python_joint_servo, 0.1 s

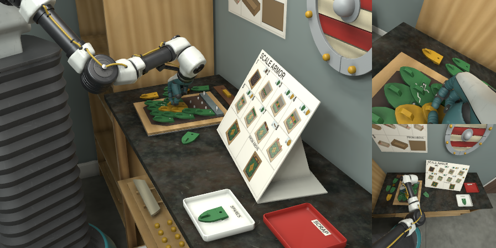R joints 11 41 85 77 -88 -60, 398 -372 31, -16 9 -98, 48 88 0, 0, tips 18 36 107, 19 54 108, 7 44 64, -10 41 57, -22 41 52. Torso joints 456. Base. Camera -688 -1567 748, 62 65 -44, 71 -71 -4
arm.servo_j([0.188, 0.708, 1.480, 1.345, -1.535, -1.040])
arm.gripper.move(0.000)
arm.move_thumb(0.018, 0.036, 0.107)
arm.move_index(0.019, 0.054, 0.108)
arm.move_middle(0.007, 0.044, 0.064)
arm.move_ring(-0.010, 0.041, 0.057)
arm.move_little(-0.022, 0.041, 0.052)
torso.move(0.456)
base.move(0.000, 0.000, 0.000)

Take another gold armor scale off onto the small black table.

arm.servo_j([0.179, 0.722, 1.507, 1.354, -1.531, -1.024])
arm.move_thumb(0.021, 0.058, 0.091)
arm.move_index(0.024, 0.033, 0.092)
arm.move_middle(0.007, 0.044, 0.063)
arm.move_ring(-0.010, 0.042, 0.056)
arm.move_little(-0.022, 0.042, 0.051)
